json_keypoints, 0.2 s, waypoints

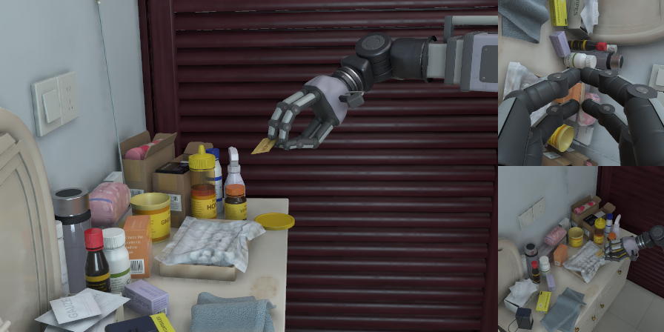R 406 -527 832, 83 -18 -53, 51 -16 85, 0, tips 18 -7 146, 18 6 146, -18 8 147, -18 -9 147. Camera 1114 213 1069, -62 -73 -27, -76 65 -2
{"arm": {"points": [306.1, -505.2, 896.2, 400.5, -525.1, 824.0, 410.6, -528.3, 840.9], "thumb": [18.4, -6.6, 146.2], "index": [18.4, 6.4, 146.1], "middle": [-18.4, 7.9, 147.0], "ring": [-18.4, -9.2, 146.7]}}

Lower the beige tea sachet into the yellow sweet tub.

{"arm": {"points": [325.2, -540.2, 880.6, 402.0, -576.7, 795.4, 412.6, -584.4, 810.6], "thumb": [18.4, -4.7, 145.5], "index": [18.4, 3.0, 144.6], "middle": [-18.4, 1.8, 144.6], "ring": [-18.4, -2.8, 144.1]}}
